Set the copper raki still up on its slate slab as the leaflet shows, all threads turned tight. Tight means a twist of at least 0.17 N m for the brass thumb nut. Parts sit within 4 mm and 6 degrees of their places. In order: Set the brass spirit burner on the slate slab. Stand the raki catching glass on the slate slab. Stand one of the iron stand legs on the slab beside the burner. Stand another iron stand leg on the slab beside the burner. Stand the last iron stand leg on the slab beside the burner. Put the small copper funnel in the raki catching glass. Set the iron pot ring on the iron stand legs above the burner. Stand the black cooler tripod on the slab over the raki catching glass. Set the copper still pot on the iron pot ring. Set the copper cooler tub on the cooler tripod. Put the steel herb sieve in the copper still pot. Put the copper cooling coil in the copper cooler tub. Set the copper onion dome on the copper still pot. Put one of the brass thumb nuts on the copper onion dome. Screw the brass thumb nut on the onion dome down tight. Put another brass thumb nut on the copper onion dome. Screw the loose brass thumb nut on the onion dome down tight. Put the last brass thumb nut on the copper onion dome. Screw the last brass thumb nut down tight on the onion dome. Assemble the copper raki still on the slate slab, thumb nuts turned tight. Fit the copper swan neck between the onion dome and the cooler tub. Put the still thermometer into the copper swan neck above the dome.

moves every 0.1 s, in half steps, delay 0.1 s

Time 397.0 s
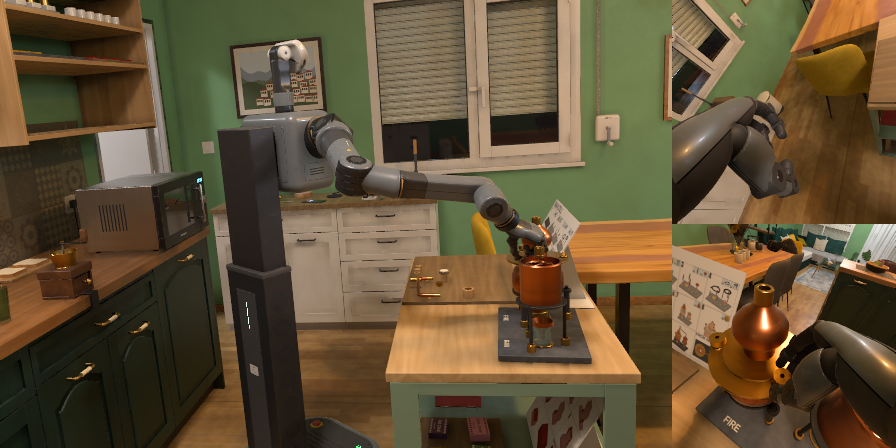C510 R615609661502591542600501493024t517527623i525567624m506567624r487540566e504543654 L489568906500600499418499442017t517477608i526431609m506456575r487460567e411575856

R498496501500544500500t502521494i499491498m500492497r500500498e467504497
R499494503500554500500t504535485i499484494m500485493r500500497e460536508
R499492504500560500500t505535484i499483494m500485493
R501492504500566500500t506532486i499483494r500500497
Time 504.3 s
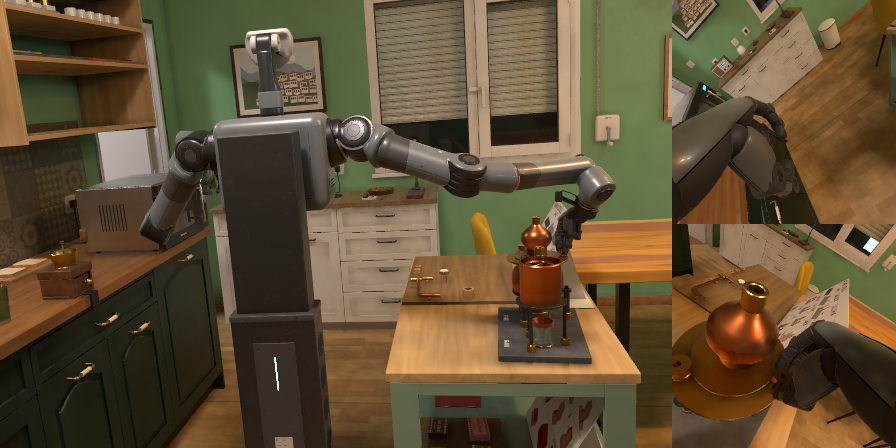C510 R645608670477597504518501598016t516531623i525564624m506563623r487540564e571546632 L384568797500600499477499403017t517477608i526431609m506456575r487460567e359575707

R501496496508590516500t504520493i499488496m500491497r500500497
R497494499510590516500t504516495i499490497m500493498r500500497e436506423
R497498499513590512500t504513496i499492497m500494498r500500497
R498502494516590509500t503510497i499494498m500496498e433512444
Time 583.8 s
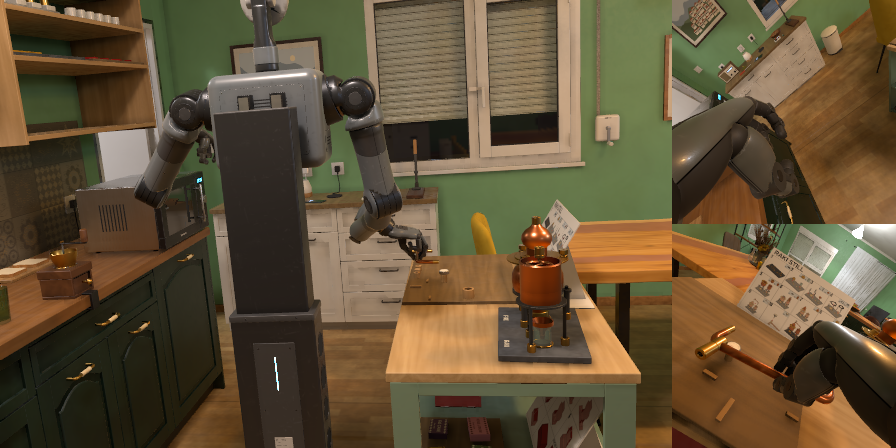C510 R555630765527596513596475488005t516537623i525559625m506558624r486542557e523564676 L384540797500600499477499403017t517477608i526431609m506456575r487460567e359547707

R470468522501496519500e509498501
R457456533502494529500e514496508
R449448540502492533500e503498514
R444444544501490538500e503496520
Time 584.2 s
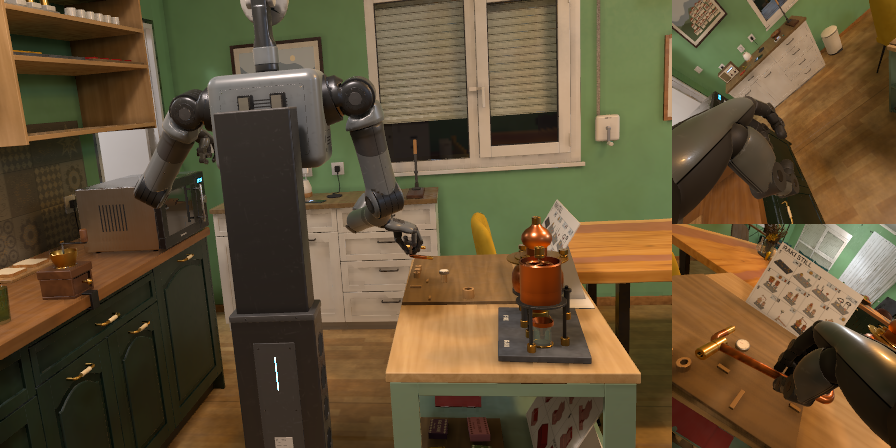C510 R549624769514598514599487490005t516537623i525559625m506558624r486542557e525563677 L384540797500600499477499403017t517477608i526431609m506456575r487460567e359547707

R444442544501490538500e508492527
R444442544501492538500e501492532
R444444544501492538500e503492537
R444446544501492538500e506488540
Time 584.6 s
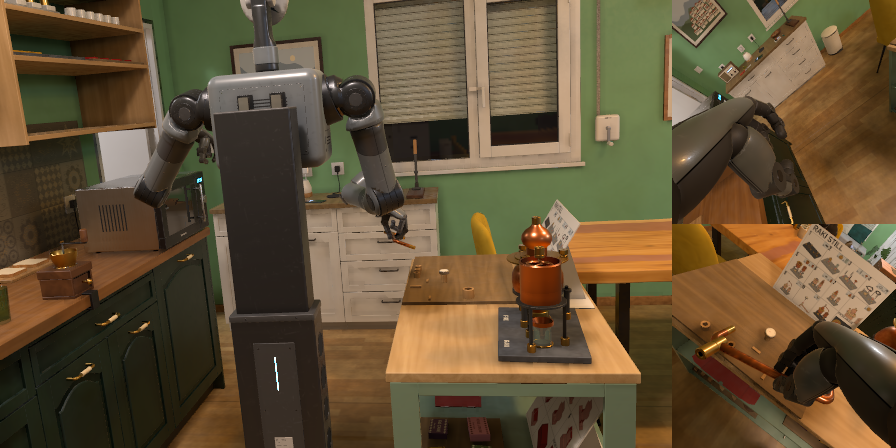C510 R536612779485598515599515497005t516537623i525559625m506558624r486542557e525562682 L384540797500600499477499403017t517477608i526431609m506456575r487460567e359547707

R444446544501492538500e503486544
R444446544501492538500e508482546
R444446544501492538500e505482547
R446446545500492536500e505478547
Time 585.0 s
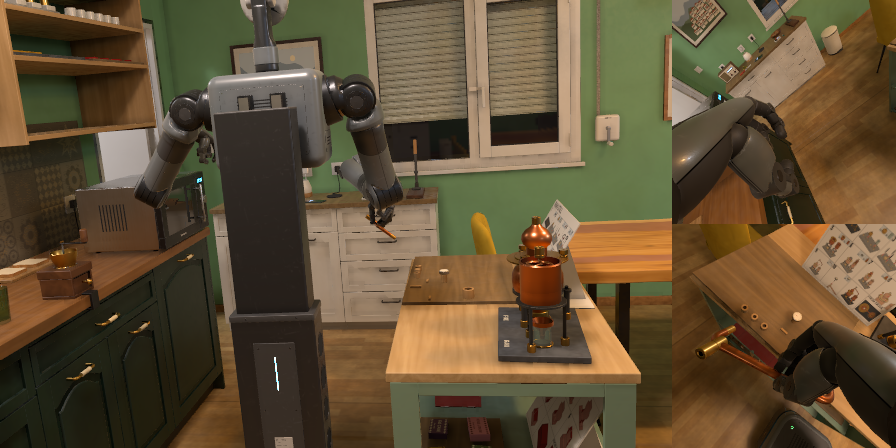C510 R522601788458590514591542502005t516537623i525559625m506558624r486542557e526559691 L384540797500600499477499403017t517477608i526431609m506456575r487460567e359547707

R444446544500490536500e505476549
R444446544499490539500e499474549
R446448543499492539500e503472548
R444448544501492538500e498470548
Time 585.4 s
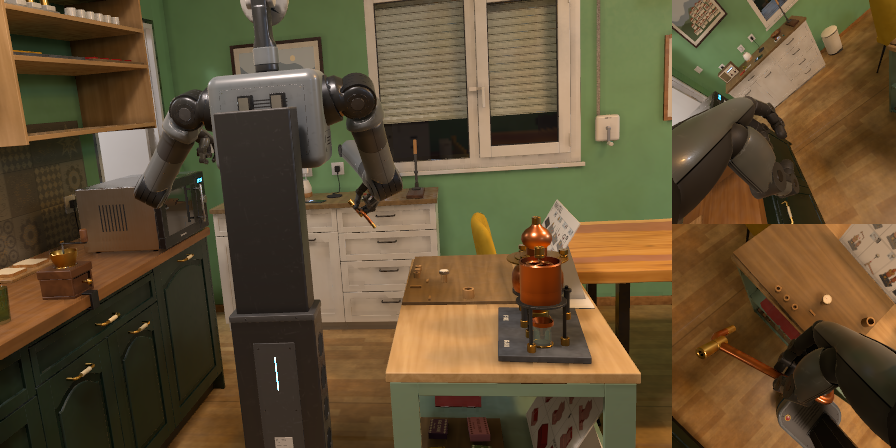C510 R509589798434574510575566508005t516537623i525559625m506558624r486542557e527554701 L384540797500600499477499403017t517477608i526431609m506456575r487460567e359548707

R444448544501492538500e500468547
R442450545499492539500e501464549
R444450544499492537500e494464549
R444450544500492536500e496460546
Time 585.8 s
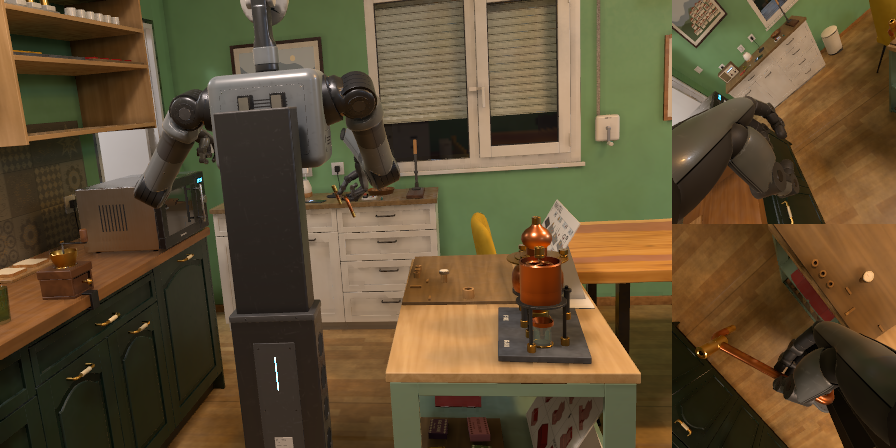C510 R498579806417556506556582511005t516537623i525559625m506558624r486542557e527547712 L384540797500600499477499403017t517477608i526431609m506456575r487460567e359547707

R446452543500492536500e491458546
R455460535500494530500e487462539
R467470525499496522500e491472529
R481484513500498513500e499484515
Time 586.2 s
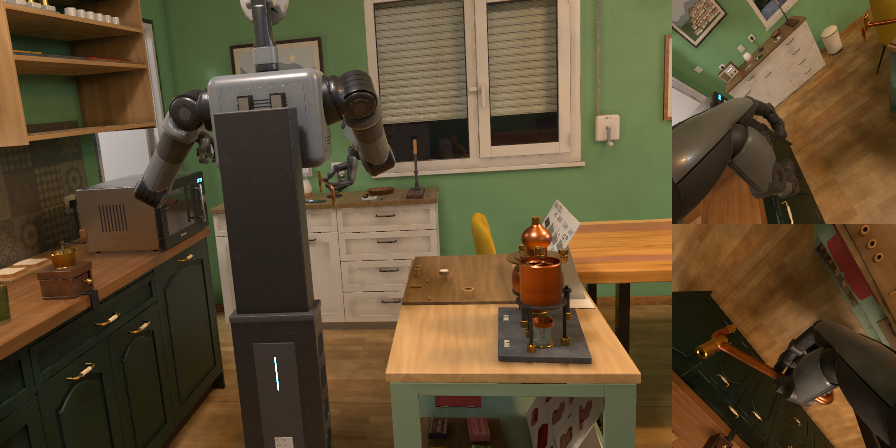C510 R484567816405530500529595513005t516537623i525559625m506558624r486542557e524539721 L384540797500600499477499403017t517477608i526431609m506456575r487460567e359547707

hold
hold
R501498497
hold
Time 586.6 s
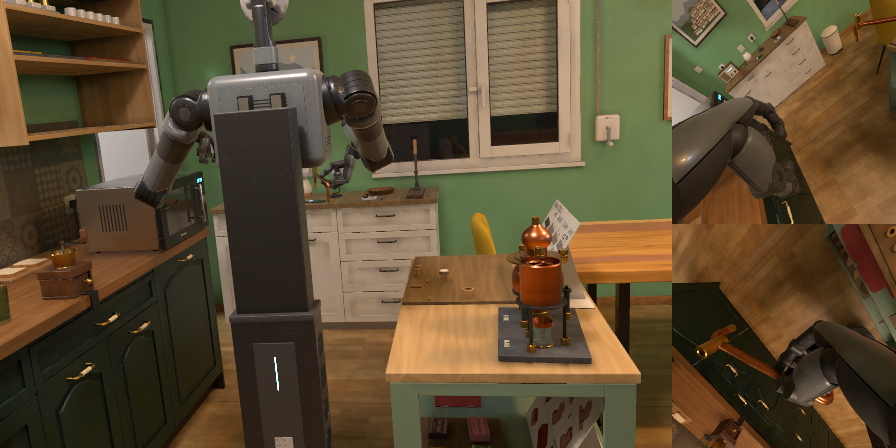C510 R482564818403524499524596513005t516537623i525559625m506558624r486542557e524536723 L384540797500600499477499403017t517477608i526431609m506456575r487460567e359547707

hold
R500500500 B499500499
Rt507536480i498477489r500501499 B490500496
B476500489
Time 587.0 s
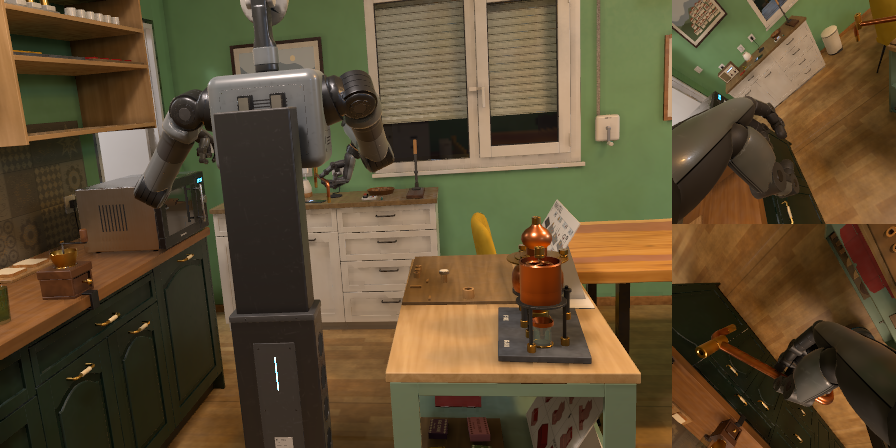C510 R482564818403524500524596513005t516537623i525559625m506558624r486542557e524537723 L384540797500600499477499403017t517477608i526431609m506456575r487460567e359547707

B463501481
B458501476
B463501480
B477500490
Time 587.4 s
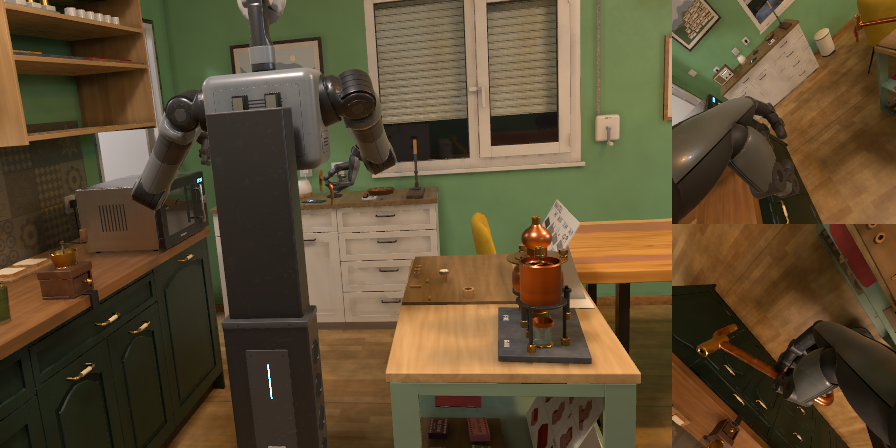C510 R487565804403524504525596512005t517537623i525559625m506558624r486543556e525537706 L388541788500600499473499404017t517477608i526431609m506456575r487460567e359548698

B492500499
B497500508
B494500516
B488500524
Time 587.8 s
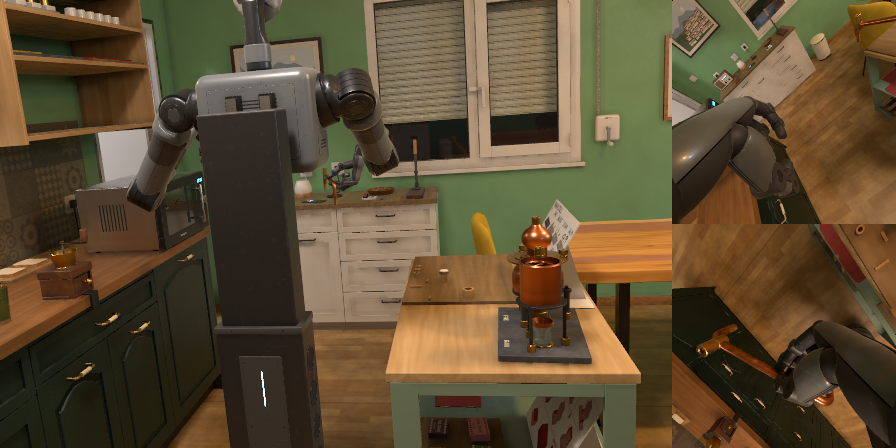C510 R489564795403524506525596512005t517537623i525559625m506558624r486543556e525537699 L389540780500600500471500404017t517477608i526431609m506456575r487460567e358547693

R495486481 L494490479 B483500530
R493482470 B478500535
R494488472 B474499541
B470499548
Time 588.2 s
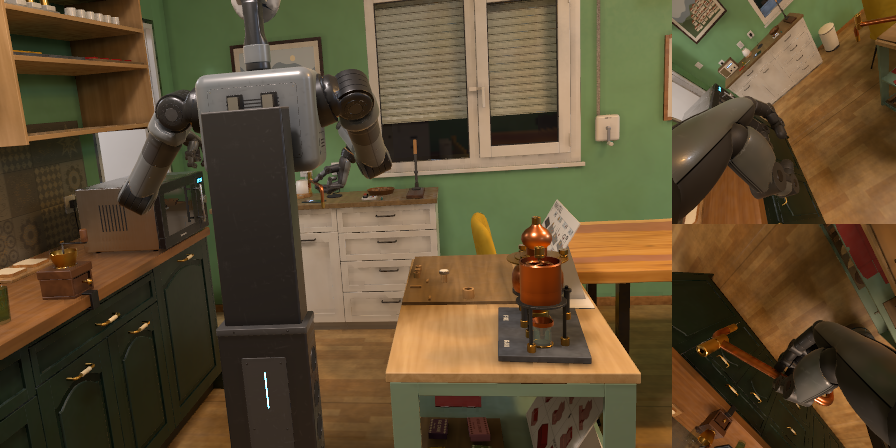C510 R474565795403524497524596513005t517537623i525559625m506558624r486543556e519538697 L376541771500600499479499402017t517477608i526431609m506456575r487460567e353548677

L497500499 B467499553
B465498557
R502508516 B462498563
B459497568
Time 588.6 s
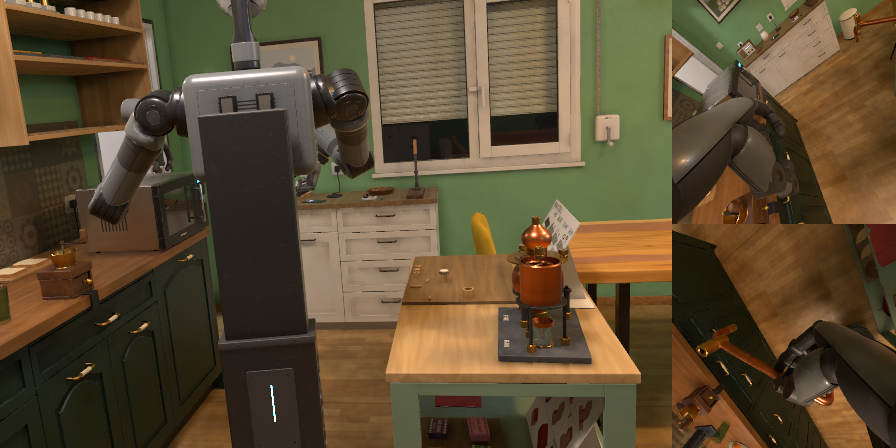C510 R451564781404525485522596517005t517537623i525559625m506558624r486543556e506536695 L357540744501600500492500400017t517477608i526431609m506456575r487460567e346548649

R498494490 B456497571
B453497575
B450497578
L503498497 B449496581
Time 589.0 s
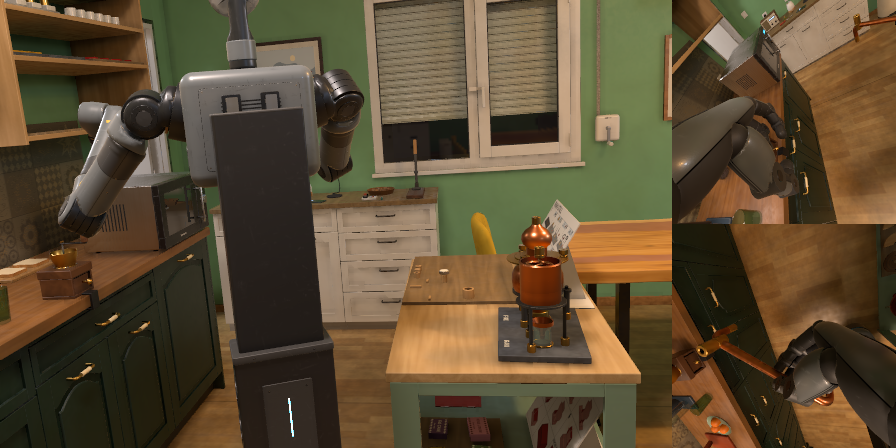C510 R418565763410524465518596521005t517537623i525559625m506558624r486543556e490536687 L334541708501600499513499401017t517477608i526431609m506456575r487460567e343547608

B449496583
B449496583
B448496583
B447496585
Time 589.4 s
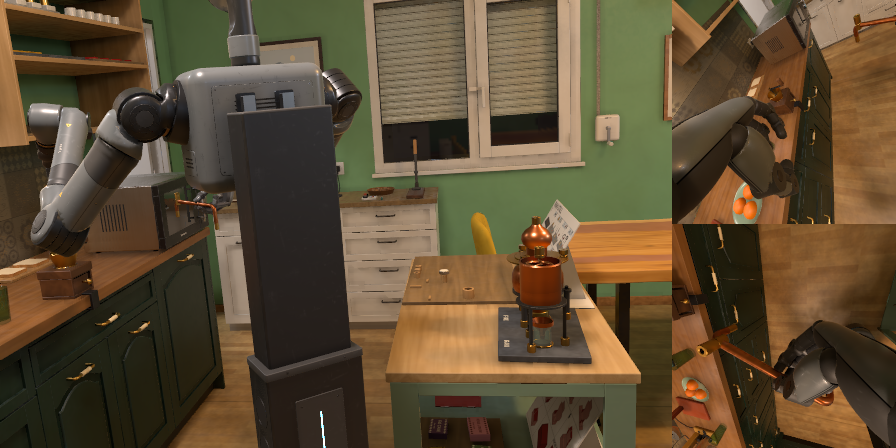C510 R383565724423524442512596525005t517537623i525559625m506558624r486543556e474536673 L317541648501600499540499408017t517477608i526431609m506456575r487460567e351548561

B447495585
B448495583
B449496580
B451496576
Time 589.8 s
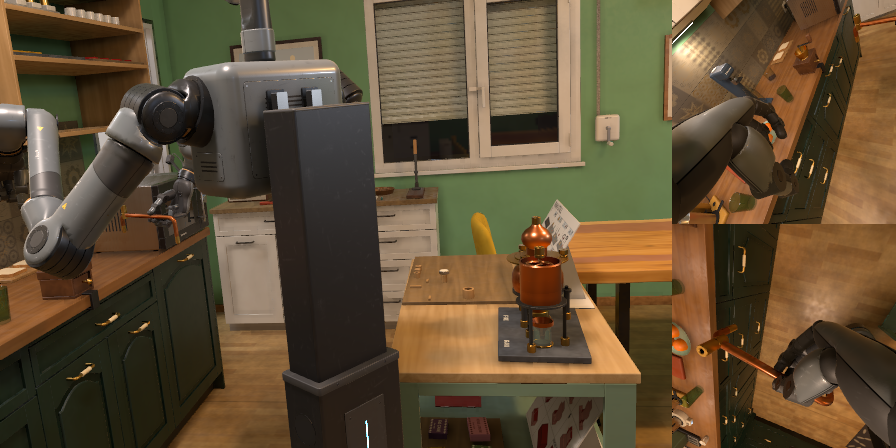C510 R360564681440525424505596527005t517537623i525559625m506558624r486543556e461536656 L316540590501600500562499422017t517477608i526431609m506456575r487460567e372548515

B453496575
B455496573
B457497567
B459497563
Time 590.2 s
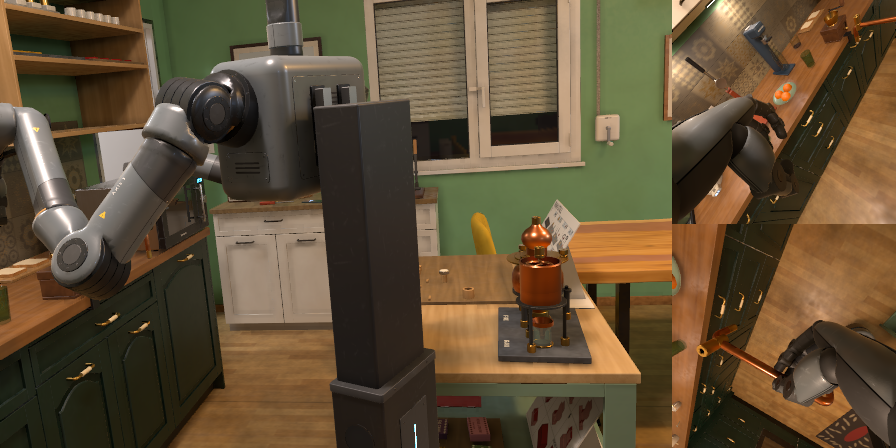C510 R350564639459524412498596527005t517537623i525559625m506558624r486543556e455536637 L328540541501600500578499438017t517477608i526431609m506456575r487460567e400548480

B462497559
L502498506 B466497555
B470498547
R500500506 B473498540
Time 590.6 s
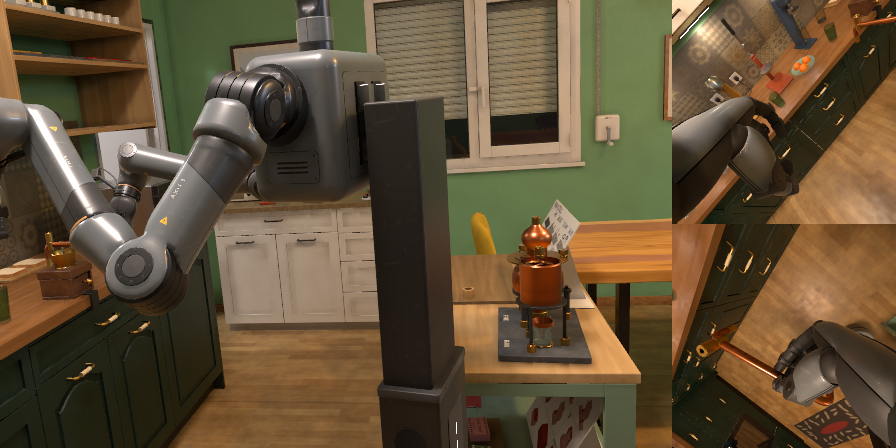C510 R350564604476525406493596527005t517537623i525559625m506558624r486543556e452536622 L347540503501600500589499454017t517477608i526431609m506456575r487460567e427548458

B477498534
Rt505536480i498476488 L499500504 B481498529
B486499522
R499502503 L497500503 B490499515
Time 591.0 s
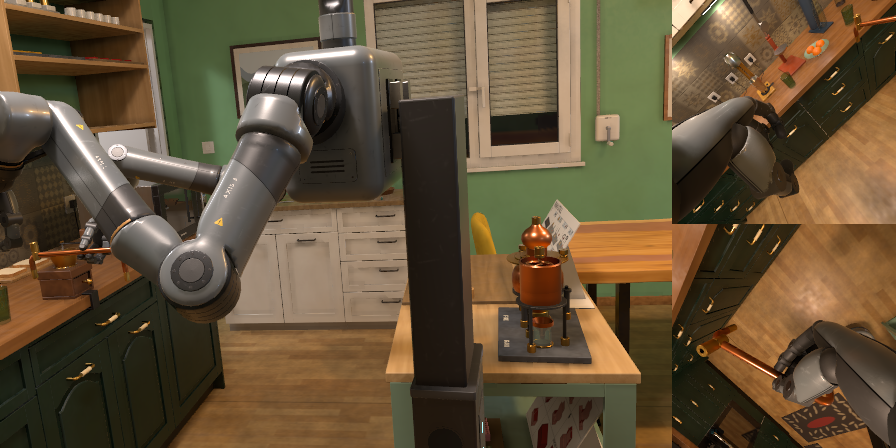C510 R353564583487525404490596526005t517537623i525559625m506558624r486543556e453537613 L361540483501600500593499464017t517477608i526431609m506456575r487460567e446548446

R498502505 B494499509
L496502506
B500499499
B500499493
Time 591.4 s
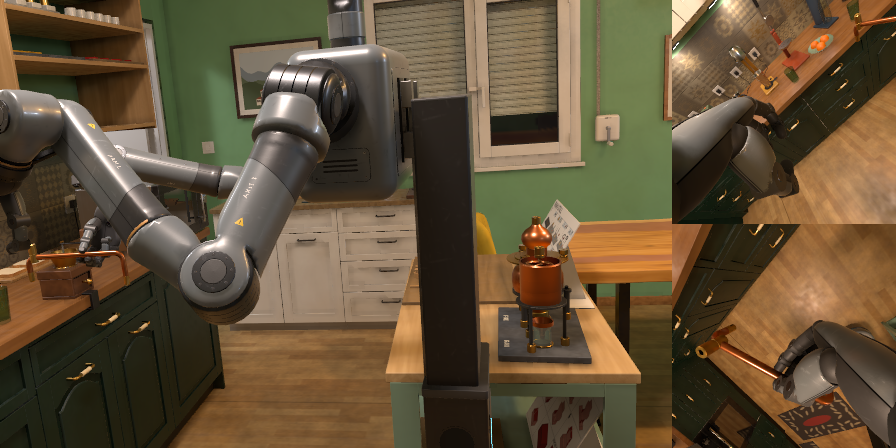C510 R355564578490525404490596526005t516537623i525558624m506558624r486543556e453537610 L365540478501600500594499466017t517477608i526431609m506456575r487460567e451548444

B499499486
B499499479
R505498502 B498499473
L501498504 B498499468
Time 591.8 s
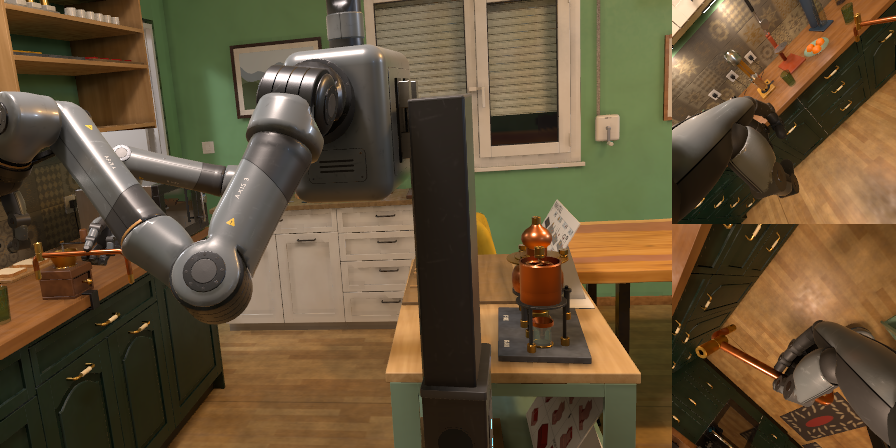C510 R356565583487524404490596526005t516537623i525558624m506558624r486543556e457537612 L363541483501600500593499464017t517477608i526431609m506456575r487460567e448548446

R501500504 B497499462
B497499456
B496499451
R503498501 B496499446
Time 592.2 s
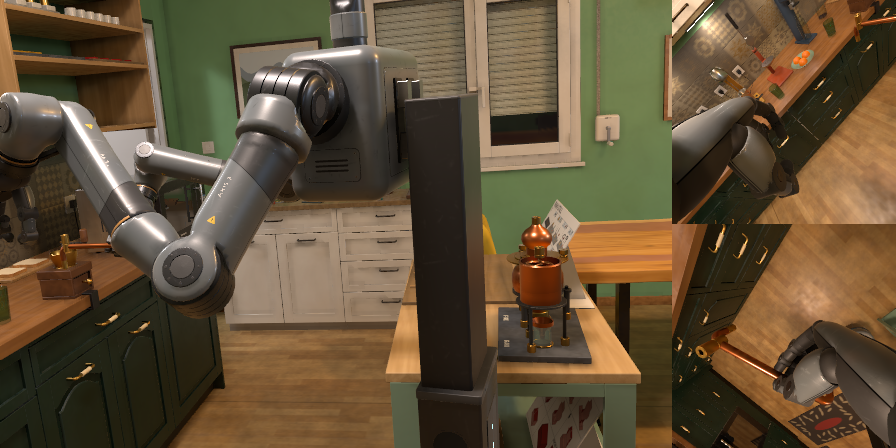C510 R363565598478524406493596527005t516537623i525558624m506558624r486543556e467537618 L360540498501600500589499455017t517477608i526431609m506456575r487460567e441548453

L503498501 B496499441
B496499436
B495499432
B494499428
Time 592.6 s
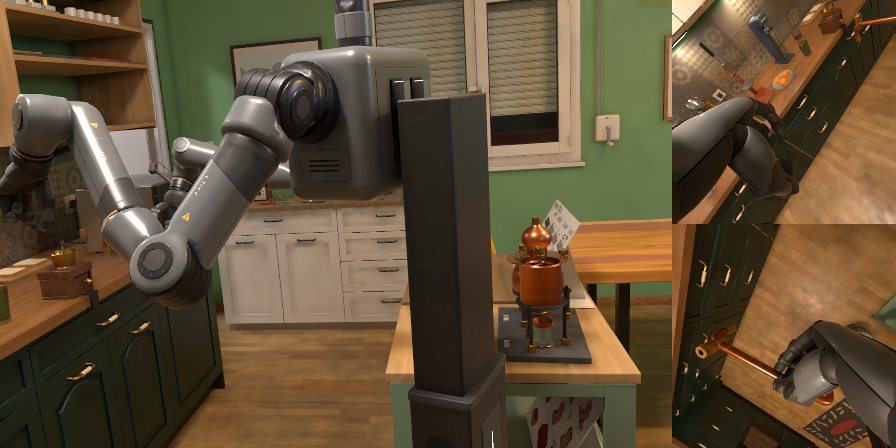C510 R379564624461524411498596527005t516537623i525558624m506558624r486543556e483537624 L358540526501600500579499439017t517477608i526431609m506456575r487460567e430547466

B494499424
B494499420
R503498501 L503498501 B494499418
R503498501500502500500 B494499415
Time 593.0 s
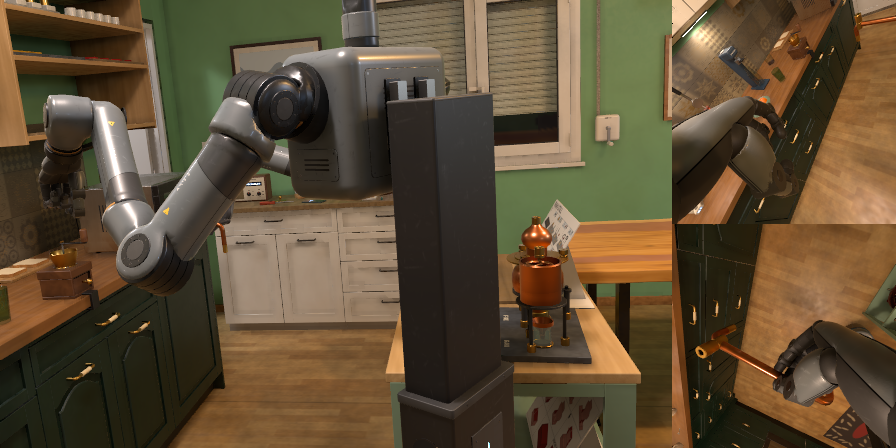C510 R404565650443524422504596527005t516537623i525558624m506558624r486543556e506537627 L363540558501600500565499424017t517477608i526431609m506456575r487460567e420547484

B494499413
B494499411
B493499410
B493499409
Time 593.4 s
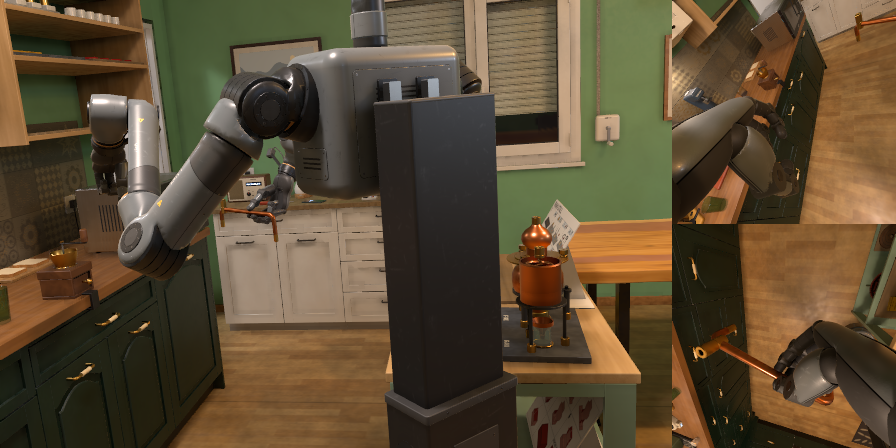C510 R434565670427525436510596526005t516537623i525558624m506558624r486543556e532537625 L374540590501600499547499412017t517477608i526431609m506456575r487460567e413547508

B493499408
B493499407
B492499408
B492499409
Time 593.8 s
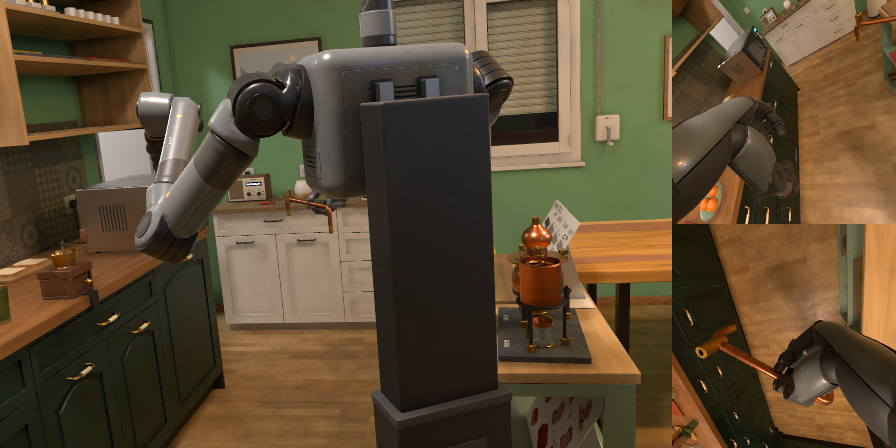C510 R474564685413524457516596522005t516537623i525558624m506558624r486543556e557537617 L396540622501600499523499403017t517477608i526431609m506456575r487460567e413547534

B493499410
B493499411
B492499414
B492498418
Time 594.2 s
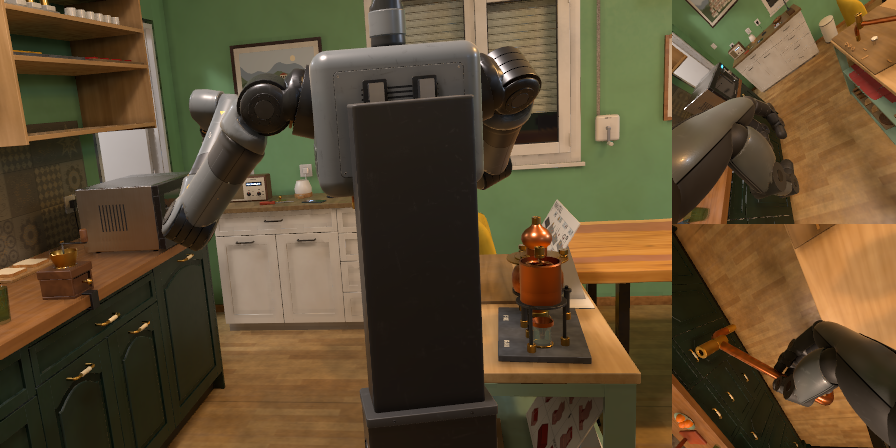C510 R523564689404524484522596517005t516537623i525558624m506558624r486543556e580537602 L429540651500600499494499400017t517477608i526431609m506456575r487460567e419547559

B493498419
Rt506536481m500481490 B494498422
B494498426
B494498431
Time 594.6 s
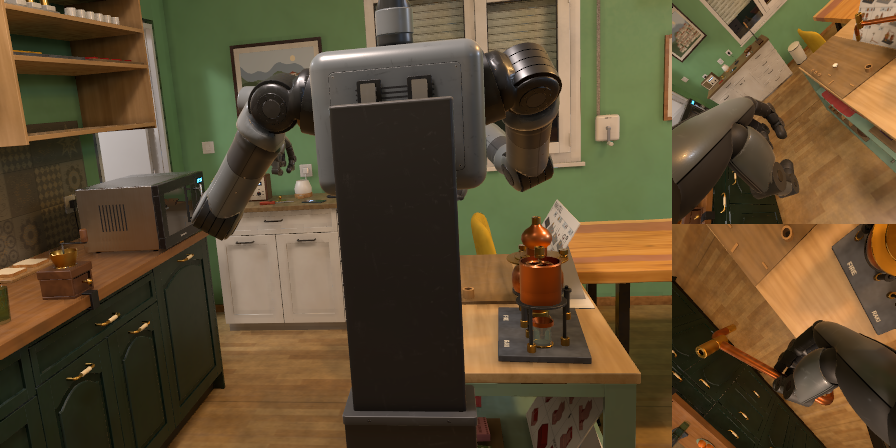C510 R561564681403524506525596511005t516537623i525558624m506558624r486543556e596537584 L461540666500600499471499404017t517477608i526431609m506456575r487460567e430547579

B494498434
R497498499 L497500497 B495498438
B495498443
B496498449
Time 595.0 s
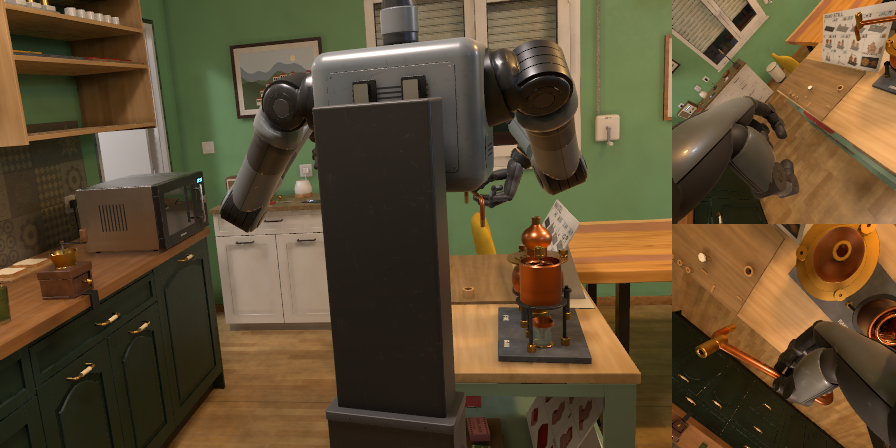C510 R587565670406524523527596507005t517537623i525558624m506558625r486543556e607537566 L486540673500600499455499411017t517477608i526431609m506456575r487460567e442547593

B496498454
R498500501 B497498460
R498500501500498500500 B497498466
L496498499 B498498472
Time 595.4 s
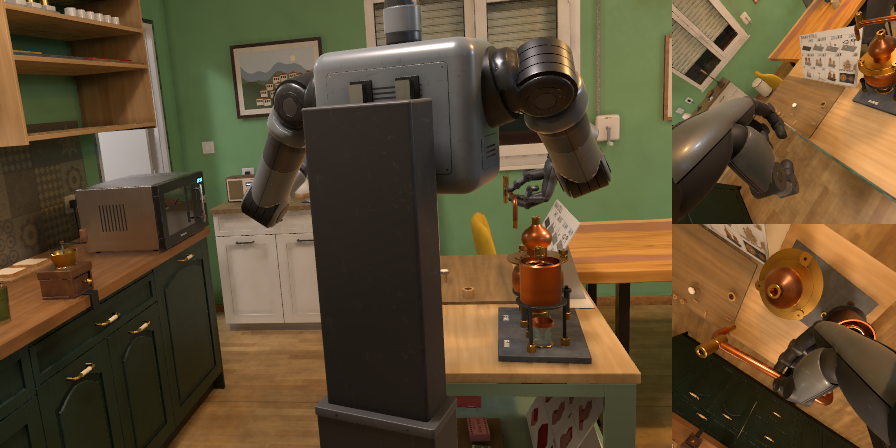C510 R609564656411524537527596503005t517537623i525558624m506558625r486543556e611537552 L510540674500600499442499419017t517477608i526431609m506456575r487460567e452547601

R498498501 B498498478
R498498501 B499498484
R496498501 L497500499 B499498489
hold
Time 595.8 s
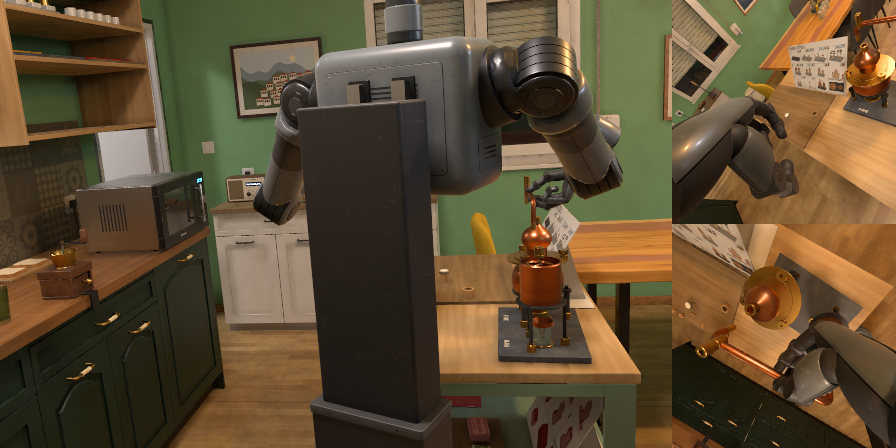C510 R618564649413524543527596501005t517537623i525558624m506558625r486543556e613536545 L521540674500600499436499423017t517477608i526431609m506456575r487460567e458547605

L498500501
hold
hold
hold
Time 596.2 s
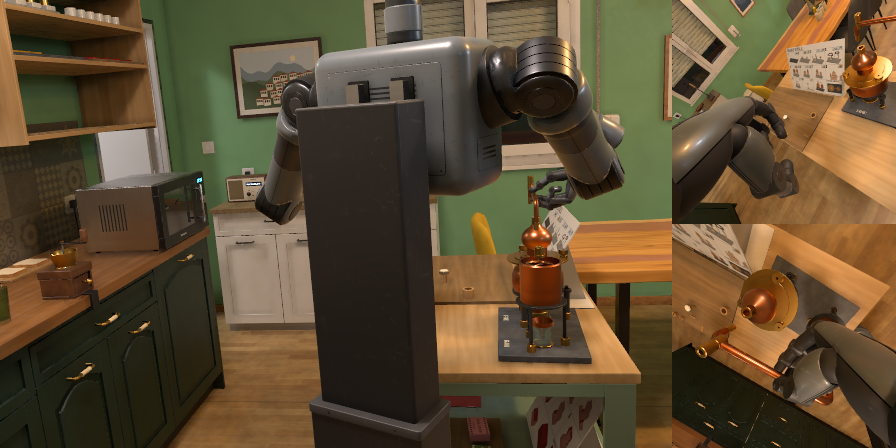C510 R619564648413524544527596500005t517537623i525558624m506558625r486543556e613536544 L522540674500600499435499424017t517477608i526431609m506456575r487460567e459547605

hold
R506500498502502499500 B500500500
R512500498503504497500
R513502500503504497500
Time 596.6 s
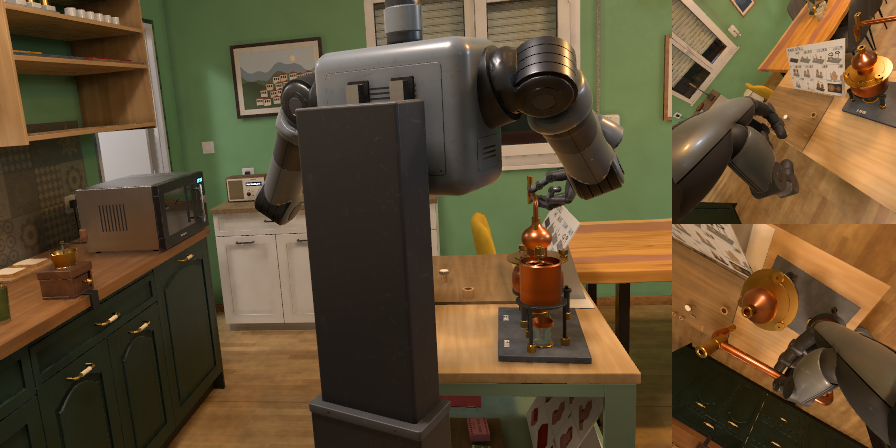C510 R619565648414524544528596501005t517537623i525558624m506558625r486543556e613537544 L522540674500600499435499424017t517477608i526431609m506456575r487460567e458547605

R508504499501504497500
R506514498501504497500
R502522499
R500516500
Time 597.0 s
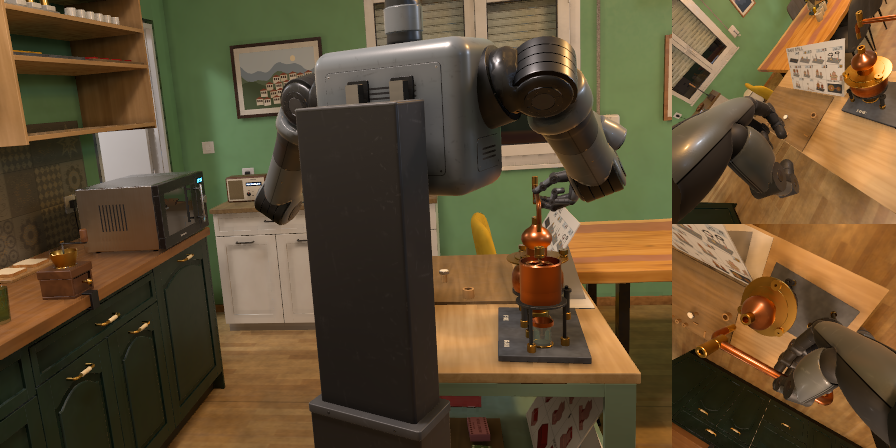C510 R622566648416526547530595501005t516537623i525558624m506558625r486543556e614538543 L522540674500600499435499424017t517477608i526431609m506456575r487460567e459547605

hold
R499500498
hold
hold
hold
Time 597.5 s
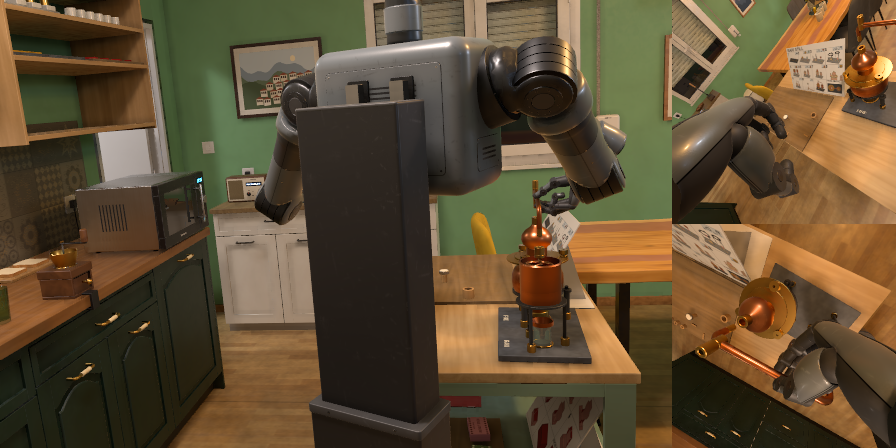C510 R622568648416526547530595501005t517537623i525558624m506558625r486543556e613538543 L522540674500600499435499424017t517477608i526431609m506456575r487460567e459547605

hold
R499508498506502498500
R498516494509502497500
R497518492510502498500
R497514492508502499500
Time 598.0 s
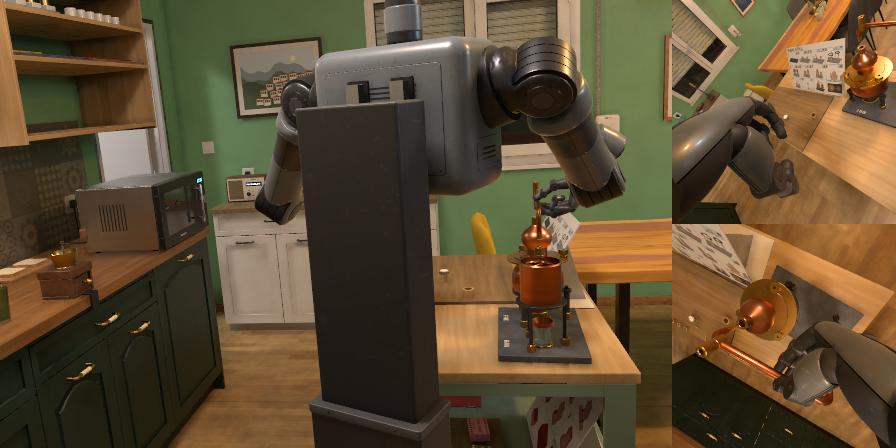C510 R622570648417525549531595504005t516537623i525558624m506558625r486543556e612540541 L522540674500600499435499424017t517477608i526431609m506456575r487460567e459547605

R498510494
R499502498502502499500
hold
hold
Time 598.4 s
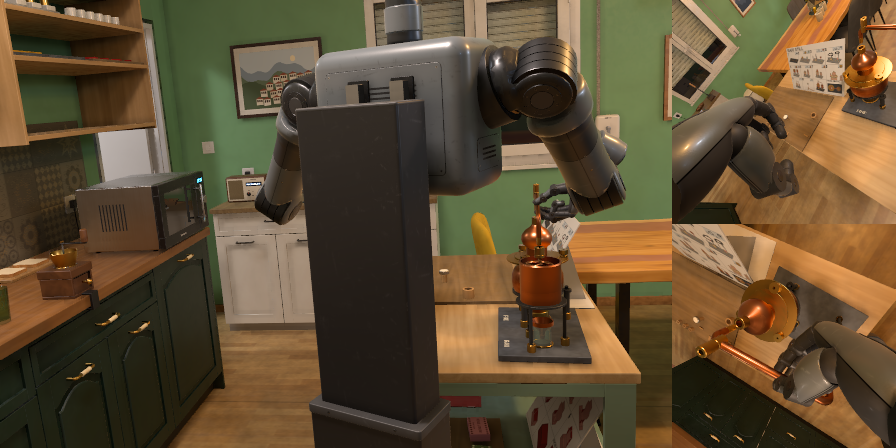C510 R621572647417524551532595507005t517537623i525558624m506558625r486543556e611543538 L522540674500600499435499424017t517477608i526431609m506456575r487460567e459547605

hold
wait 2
R499504498503500501500
R499508498503500503500
R499510498503500503500
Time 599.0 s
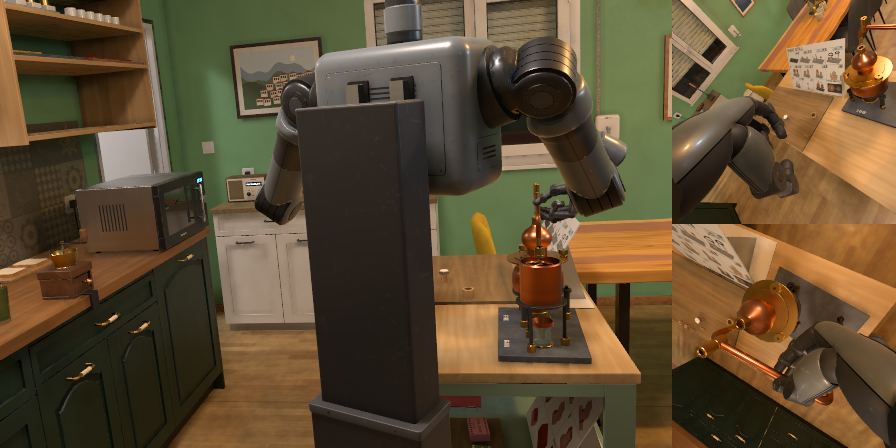C510 R621573647417523551531595508005t517537623i525558624m506558625r486543556e611543538 L522540674500600499435499424017t517477608i526431609m506456575r487460567e459547605

R499508498
R499510498
R500508500
R500504500t506535481i498475487
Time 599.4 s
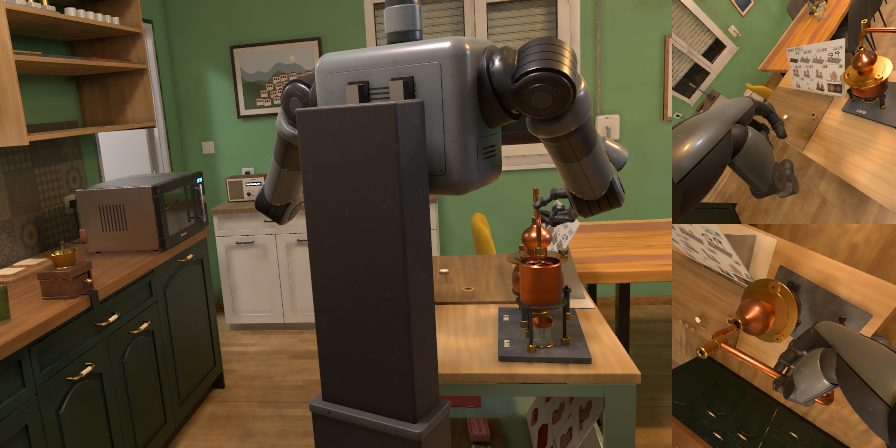C510 R621575647417522552530595509005t517537623i525558624m506558625r486543556e611544538 L522540674500600499435499424017t517477608i526431609m506456575r487460567e459547605

hold
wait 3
R500500500
R503500503499500503500
R503502503
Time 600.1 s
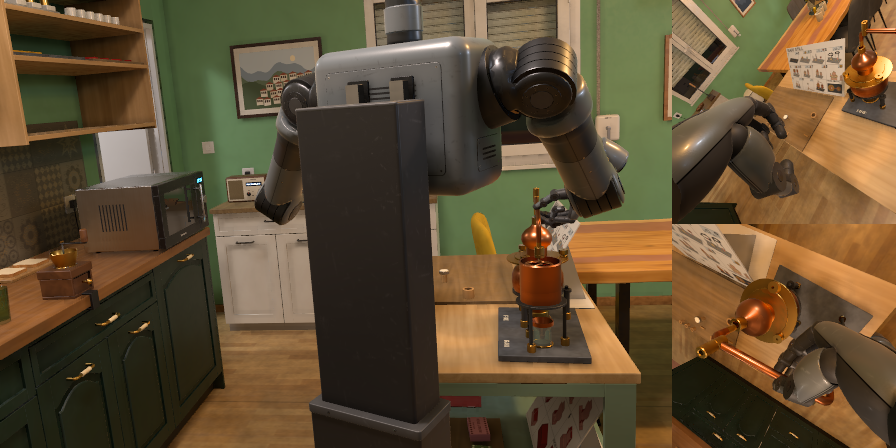C510 R621575647417522552530595509005t517536623i525558624m506558624r486543556e611544538 L522540674500600499435499424017t517477608i526431609m506456575r487460567e459547605

R501504504
R500506500498502501500
R500506500
R500508500
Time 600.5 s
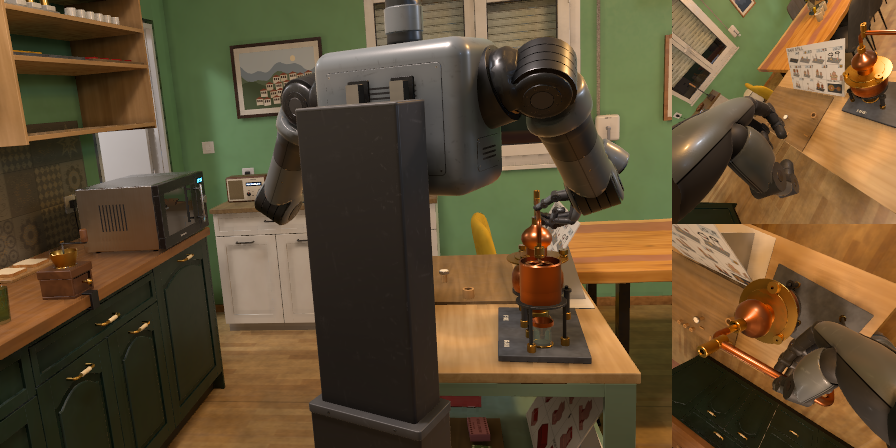C510 R622576647417521552529595508005t517536623i524558624m506557624r486543556e611543539 L522540674500600499435499424017t517477608i526431609m506456575r487460567e459547605

R500510500498500501500
R500510500
R500508500e508496499
R500508500498500501500e510494498
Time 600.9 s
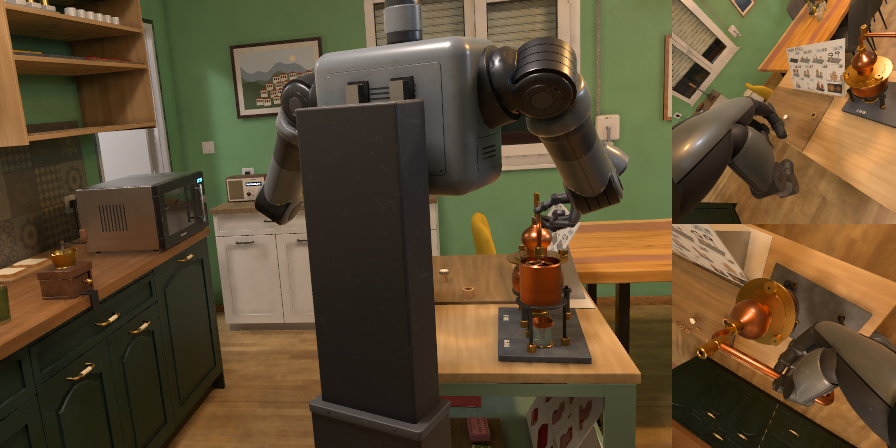C510 R622579647417521552529596506005t517536623i524558624m506557624r486543556e611543540 L522540674500600499435499424017t517477608i526431609m506456575r487460567e459547605

R502506499
R500504500498500501500
R500504500497500499500
Re508496499
